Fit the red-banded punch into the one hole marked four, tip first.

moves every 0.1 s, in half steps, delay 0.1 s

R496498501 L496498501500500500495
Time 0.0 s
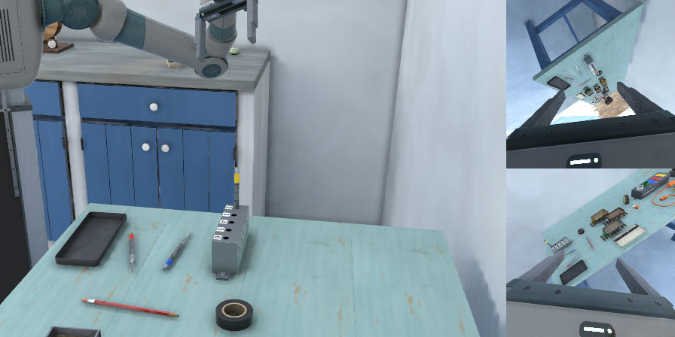C522 R366569490574561472439542433128e255586499 L485570602503563423587460470128e469595702

L493502493499504496500
L487510482499508490495
L481522464498514482500
L474532447495520477494
L467540434494526473500
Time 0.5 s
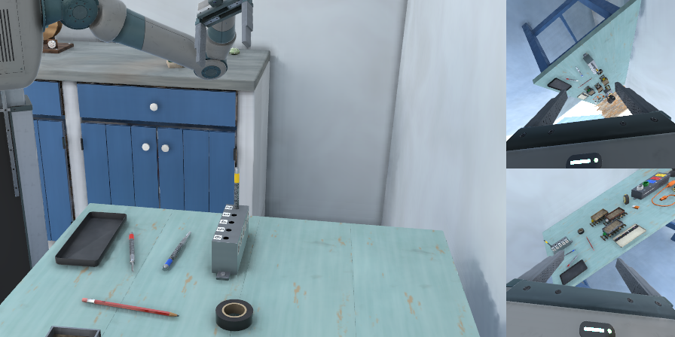C522 R366569490574561472439542433128e255586499 L483572598502563422582454466112e469596701

L461544425492530469495
L458548419492532469500
L456548415490534469495
L454548414490534471500
L451550412490536473495
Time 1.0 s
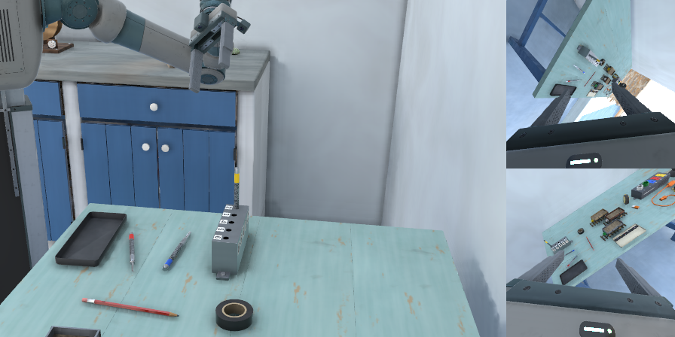C522 R366569490574561472439542433128e255586499 L476583580498558419560436452102e469600698

L451550412490538475500
L451550412492540475495e528482466
R498498502 L452550414495540477500
L452552414497540478494
L452552418497540480500
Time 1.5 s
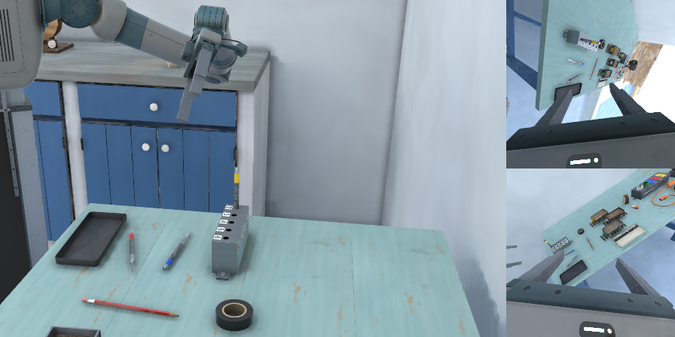C522 R366569490574561472439542433128e255586499 L466594560484556419531424442086e473597691

L452550420499542480495
L455550423501542480500
L457548425503542481495
L458548429505542481500
L458546431507542481495
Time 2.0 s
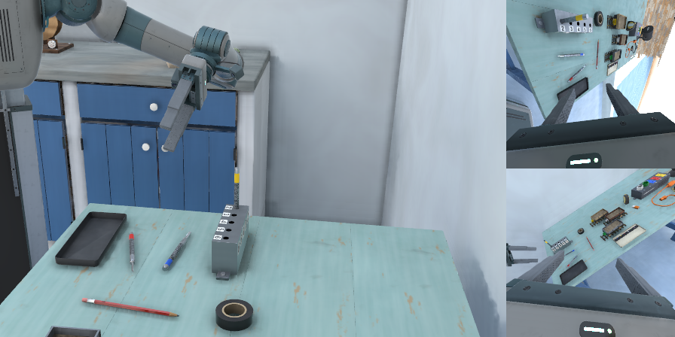C522 R366569490574561472439542433128e255586499 L457606543468560427500423436076e480596674

L459544437509540479500
L463544440511540478494
L466542446513538478500
L469542450515538478495
L471540454515536478500
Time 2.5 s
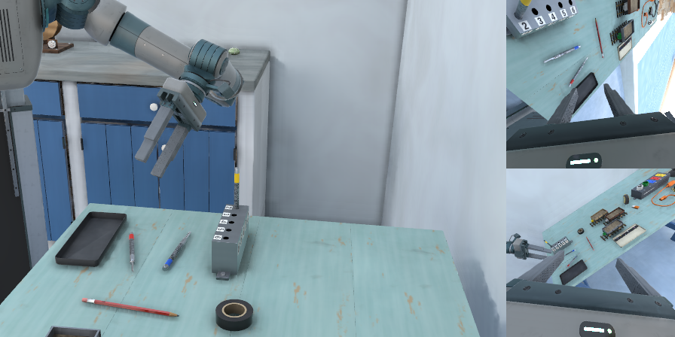C522 R366569490574561472439542433128e255586499 L449616529458571444469430435060e480602648

L476540457515536476495
L478538461515536476500
L481536464515536474495
L483534468516534473500
L484532472516532471494
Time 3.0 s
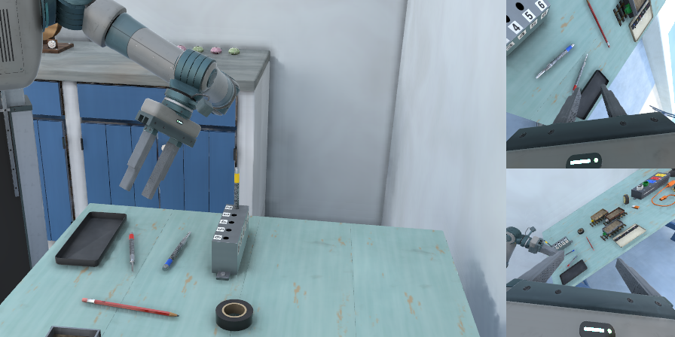C522 R366569490574561472439542433128e255586499 L444626520459584465440446441050e478600625

L487532476514532472500
L489530479514532470495
L494530483514532470500
L496528484514532468495
L498526488514532468500
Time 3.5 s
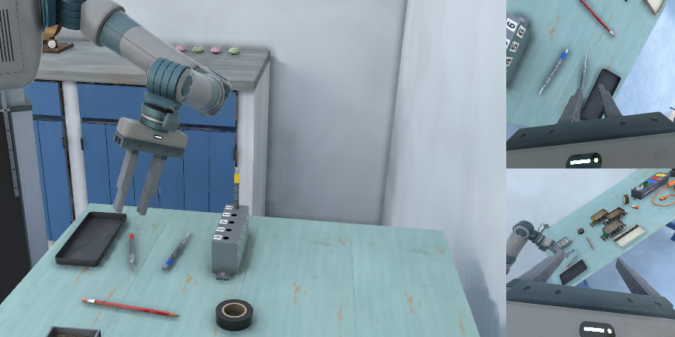C522 R366569490574561472439542433128e255586499 L442633514472595484417468454034e473595607

L499524490512532468500e484464442
L501520494512530470500e489458451
L504518497510528472500e494452458
L504514499509524475500e493462467
L504512501505520479500
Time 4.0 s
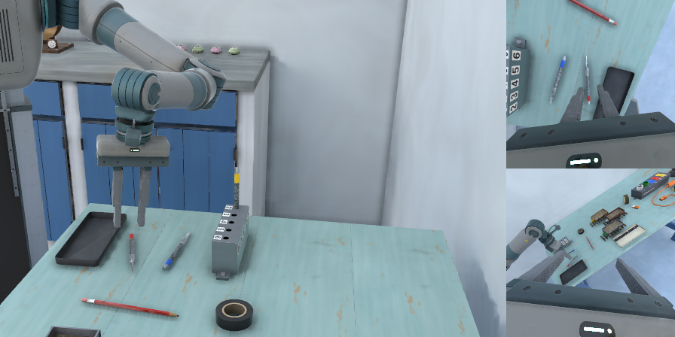C522 R366569490574561472439542433128e255586499 L442638512492600498404492473034e470588595

L502508502504514485500
L502502502
hold
hold
hold
hold
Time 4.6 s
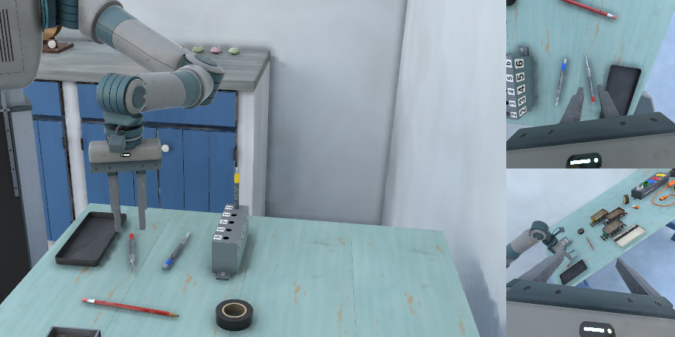C522 R366569490574561472439542433128e255586499 L443640512500600500402500480034e469584592

hold
L499498504
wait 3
L498520502
L500542500498500502500
L500560500
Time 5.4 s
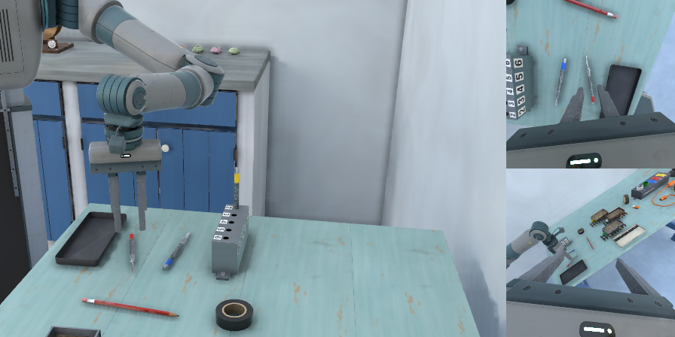C522 R366569490574561472439542433128e255586499 L443642512500600500402500480034e469585592

L500558498
L498546500
L498532502500500498494
L500516502
hold
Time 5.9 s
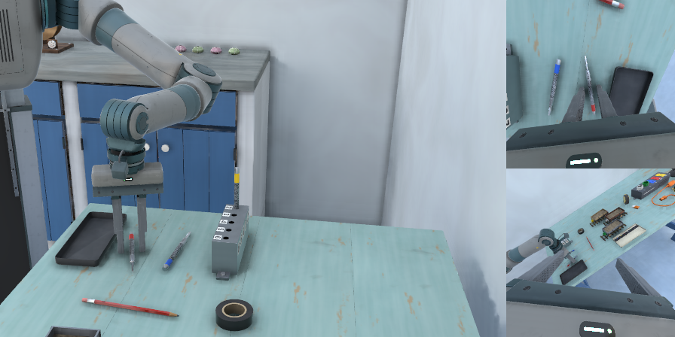C522 R366569490574561472439542433128e255586499 L443652512500600500402500480028e468590594

hold
L498500502
L498498502500500500492
hold
L498498502
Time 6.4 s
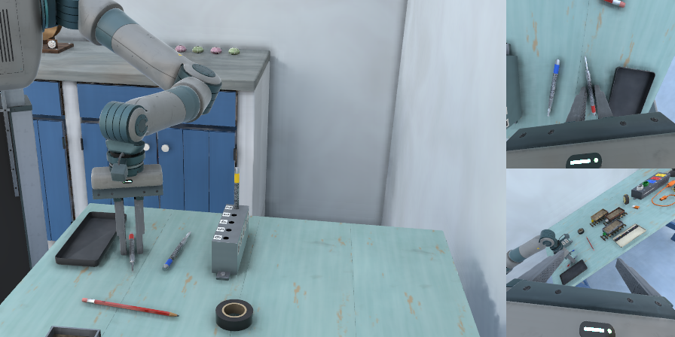C522 R366569490574561472439542433128e255586499 L443653512500600500402500480020e468590594

hold
L500498502498500500480
hold
L500498502
hold
L500492502
L500480502502502500500
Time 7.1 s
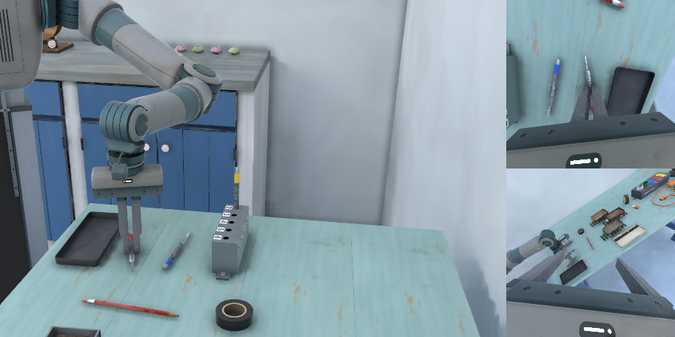C522 R366569490574561472439542433128e255586499 L443653512500600499402500480009e468590594

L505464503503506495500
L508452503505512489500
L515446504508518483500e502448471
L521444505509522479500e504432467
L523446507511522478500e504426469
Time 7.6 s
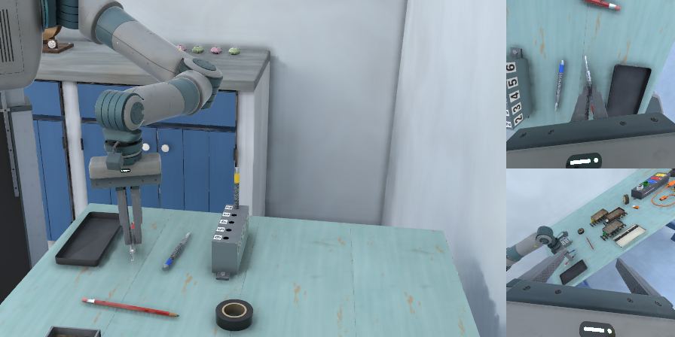C522 R366569490574561472439542433128e255586499 L444646512505600502401505486009e469585592

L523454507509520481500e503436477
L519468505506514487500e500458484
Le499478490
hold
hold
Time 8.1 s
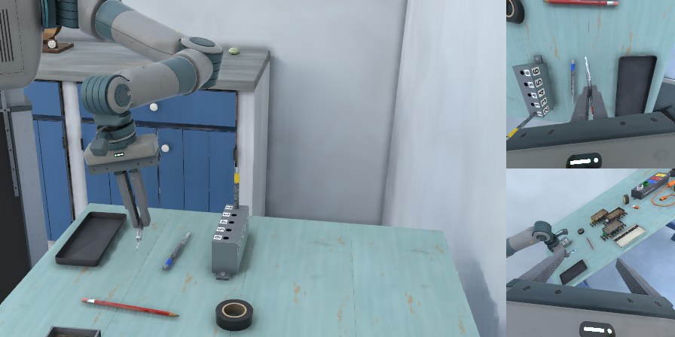C522 R366569490574561472439542433128e255586499 L449638513518598506402518500009e470573588

hold
L502484502501496506500e502486498
L506470501500492514500e508468499
L514450498499486524500e515462508
L518440498498482531500
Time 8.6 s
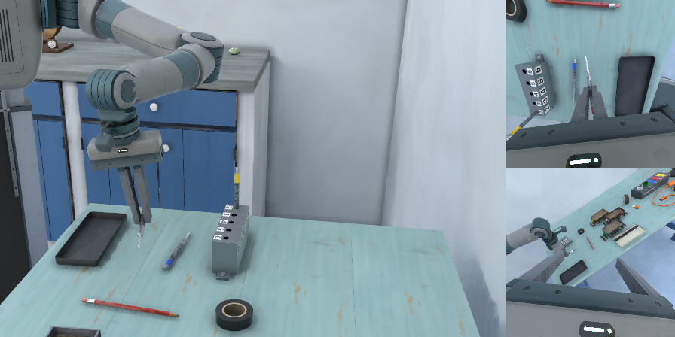C522 R366569490574561472439542433128e255586499 L449635513513599507401513497009e471571588

L524436497497478537500
L528436498495476539500
L530440498493474539500
L530444500491474540500
L531450502491472538500
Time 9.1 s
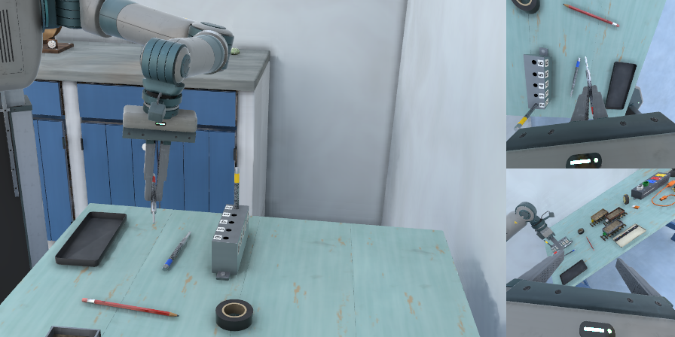C522 R366569490574561472439542433128e255586499 L455622512484599504403485480009e475566593

L531456502489472538500
L531460502489470536500
L529464502489470536500
L527468502489470534500
L525472503489468534500
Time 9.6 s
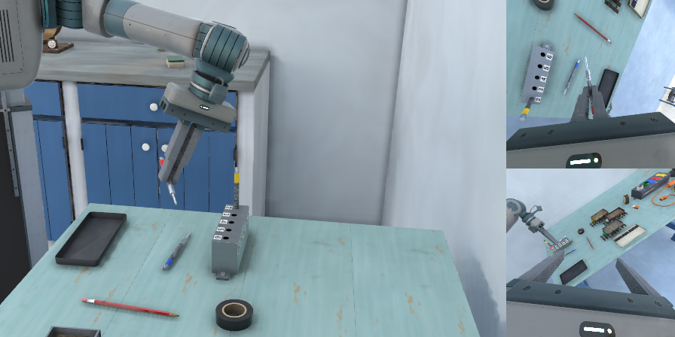C522 R366569490574561472439542433128e255586499 L462613512458590490418458463009e480567602

L524474501489468534500
L525478503489468534500e512532541
L522478501488468532500e510534543
L522480501488466532500
L520482501488466532500
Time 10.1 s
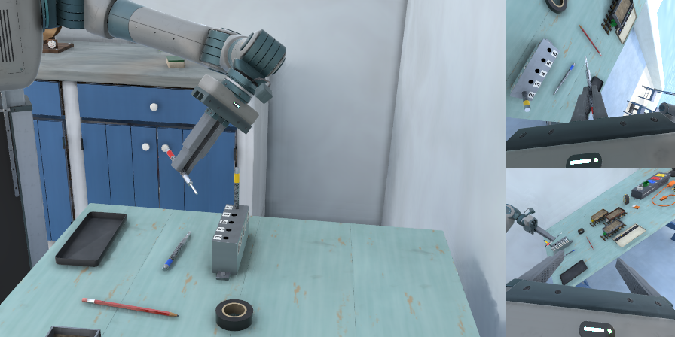C522 R366569490574561472439542433128e255586499 L467609512442576470442436450009e484572612

L521484503488466532500
L519486503488466530500
L518486501488464530500
L518488501488464530500
L518490501488464532500
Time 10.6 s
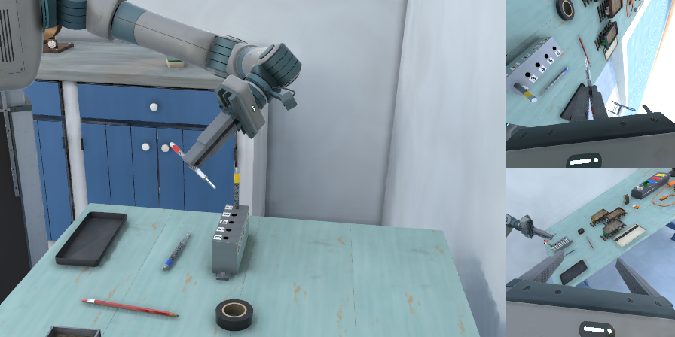C522 R366569490574561472439542433128e255586499 L472606512438558448473421445009e486579626

L516490502488464530500
L516492502490464530500
L516492502490464530500
L516492502490464530500
L514494500488464530500
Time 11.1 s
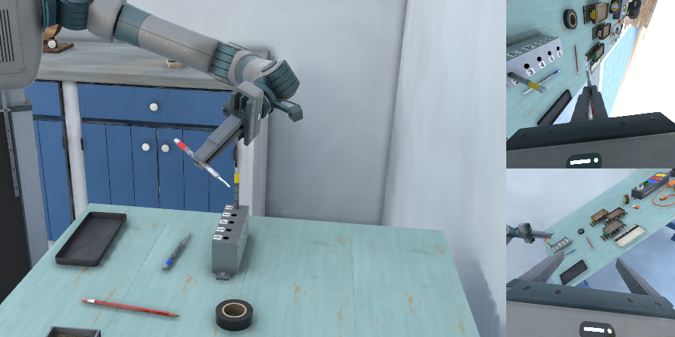C522 R366569490574561472439542433128e255586499 L477604512444540427507415448009e487586640

L514494500488464530500
L514496500490464530500
L514496502492462527500
L512498502492462527500
L512498502490462528500
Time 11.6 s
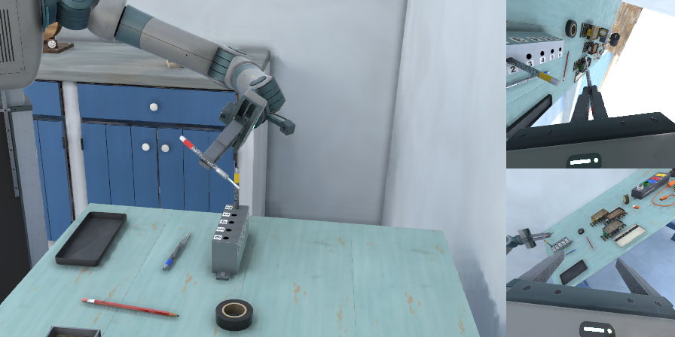C522 R366569490574561472439542433128e255586499 L480604512460523411538416461009e485591653

L512498502490464530500
L512500500492464529500
L514500500492464529500
L512500500492462529500
L512502502492462529500
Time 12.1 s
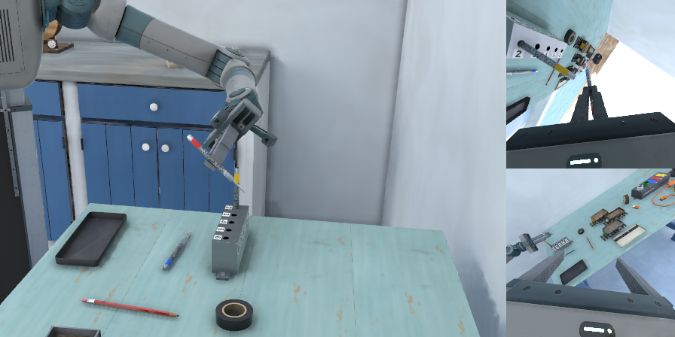C522 R366569490574561472439542433128e255586499 L484604512483510402564426481009e484593662

L510502503492464529500
L512502502494464529500e505488495
L512504500494464529500e503496490
L512506500494464529500e500504484
L510508503494464529500e497514480
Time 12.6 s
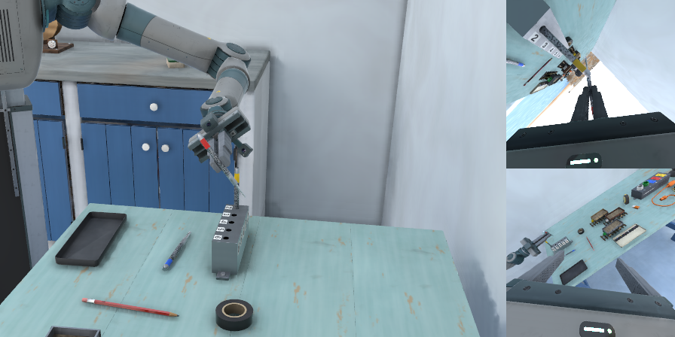C522 R366569490574561472439542433128e255586499 L487606512509504400581442505009e485591664

L508506503494464531500
L508508503494464531500
L510508503494464531500
L508510501494464531500
L508510503494464531500
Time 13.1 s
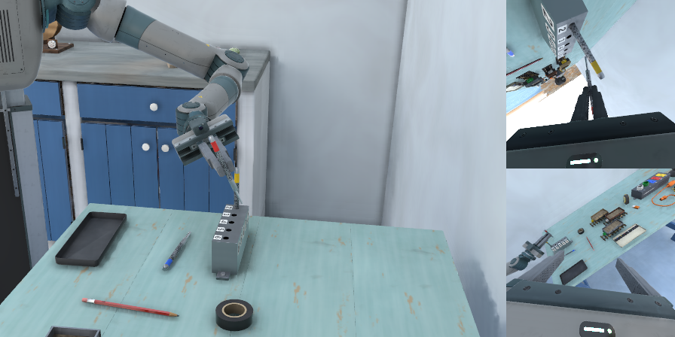C522 R366569490574561472439542433128e255586499 L490608512534505406588463530009e483595659

L508510501495464533500
L508510503495466533500
L508510503492466531500
L506510503494468529500
L504510501494470527500
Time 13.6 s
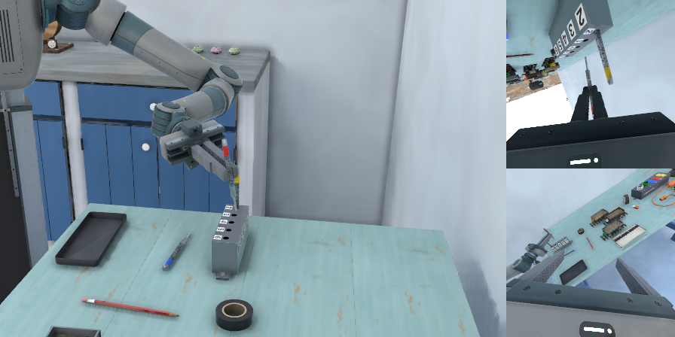C522 R366569490574561472439542433128e255586499 L492611512556512418583486554009e479604650

L504508501495476523500
L504506501497480519500
L502502502498488512500
L500498502
hold
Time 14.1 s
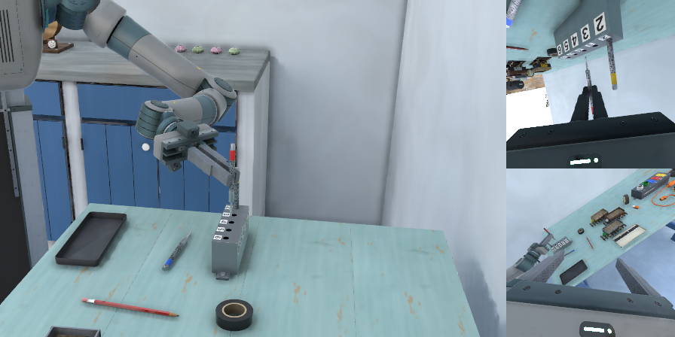C522 R366569490574561472439542433128e255586499 L493613512565519427575500567009e475610642

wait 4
L498496500
hold
hold
L498504502497500496500
L500510502495500493500
L498518502493500493500
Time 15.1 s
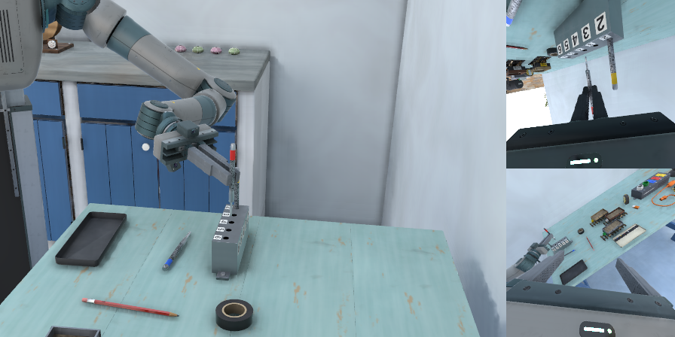C522 R366569490574561472439542433128e255586499 L493613512566518427575500567009e475610642

L498522502
L498528502
L500530502
L500534502500500498500
L498534500
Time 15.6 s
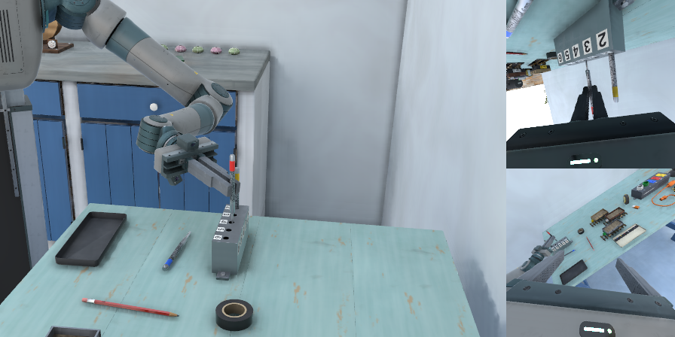C522 R366569490574561472439542433128e255586499 L493619512566514426574500567009e473614643

L496532501
L498530502
L496530503
L498538502
L500548500
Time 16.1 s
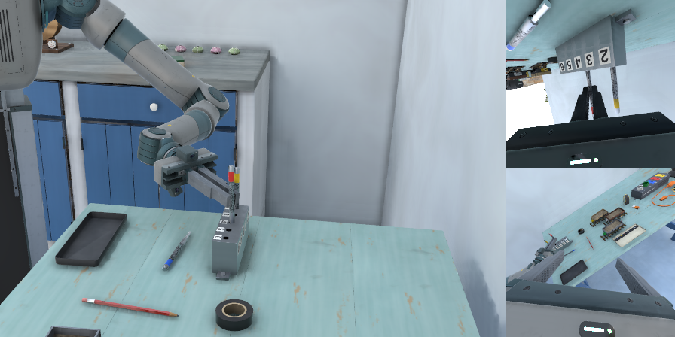C522 R366569490574561472439542433128e255586499 L493624512566512426575500567009e470617644

L502540498
L500518500
L500506502
hold
hold
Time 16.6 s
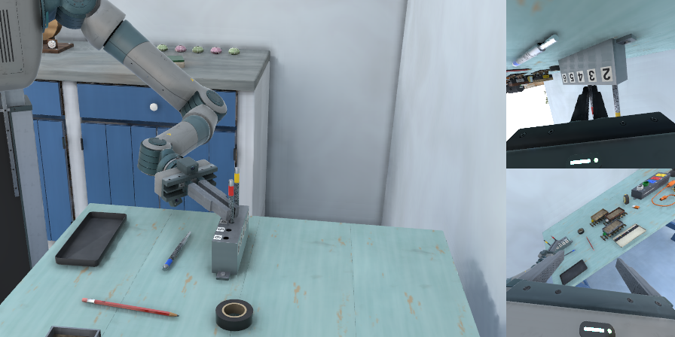C522 R366569490574561472439542433128e255586499 L493631512566514426575500567009e469619645

hold
L500500500500500500531
hold
hold
hold
L497494505
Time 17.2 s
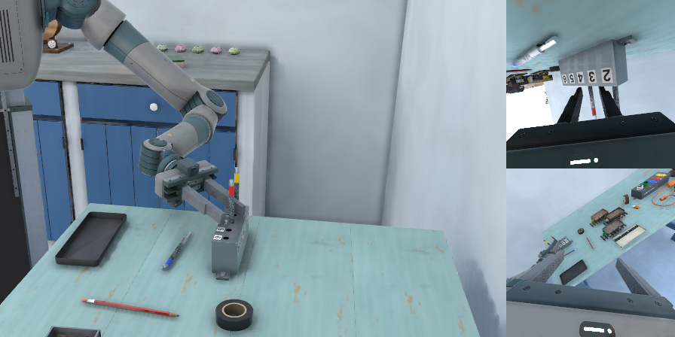C522 R366569490574561472439542433128e255586499 L493632512566514426575500567040e469619644

L488492514
L478486527
L462476544
L451462557
L444450564
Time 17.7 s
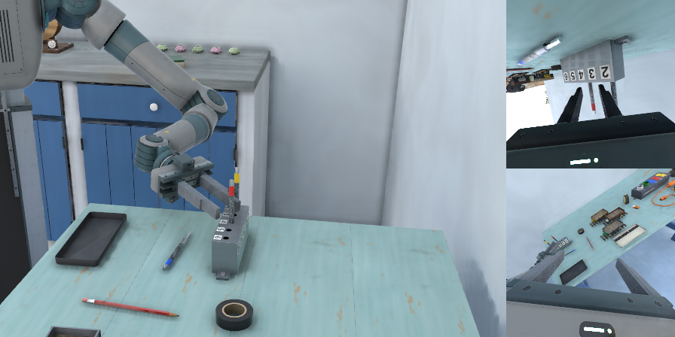C522 R366569490574561472439542433128e255586499 L490630516566514426575500567040e469619647

L444442564
L453440555
L463448541
L479464523
hold
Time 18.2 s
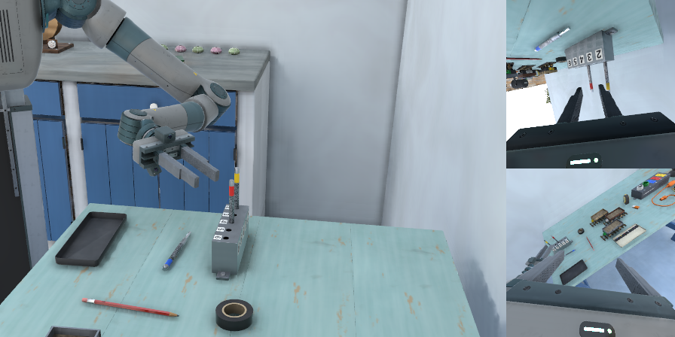C522 R366569490574561472439542433128e255586499 L479619528566514426575500566040e471616654

hold
L498498502
hold
hold
hold
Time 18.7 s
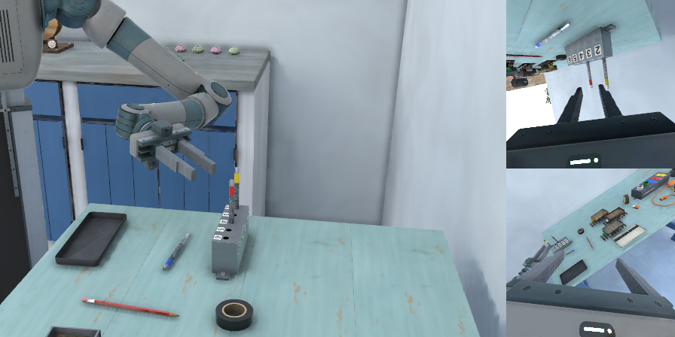C522 R366569490574561472439542433128e255586499 L478617529566514426575500567040e471616654

hold
hold
hold
hold
hold
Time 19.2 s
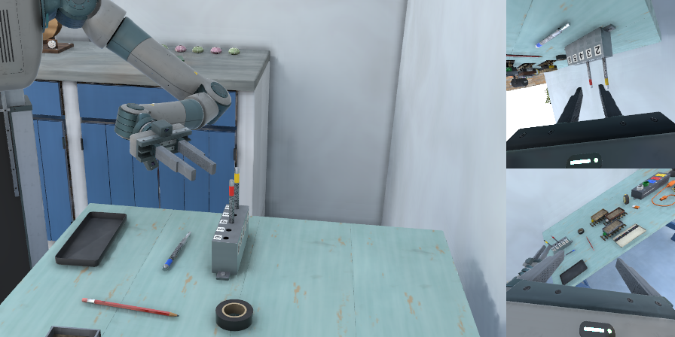C522 R366569490574561472439542433128e255586499 L478617529566514426575500567040e471616654

done
